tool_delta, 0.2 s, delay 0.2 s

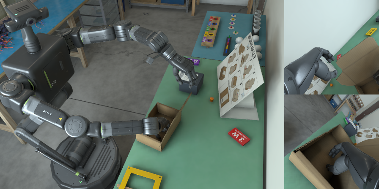R 4 1007 722, 13 99 -3, 28 -1 96, 30, tips 15 25 124, 24 69 125, 6 69 126, -10 40 66, -21 40 59. L 131 733 788, 20 97 -11, -80 22 56, 36, tips 15 -21 124, 24 -72 125, 6 -72 126, -10 -40 66, -21 -39 59. Base. Camera 1825, -6 70 71, 100 9 0

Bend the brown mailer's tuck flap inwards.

R500494511503500500498t501499501i499496500m500500500r500500500l500500500 L506456507502494468499t500500500i500500500m500500500r500499501l500500500 B500500500
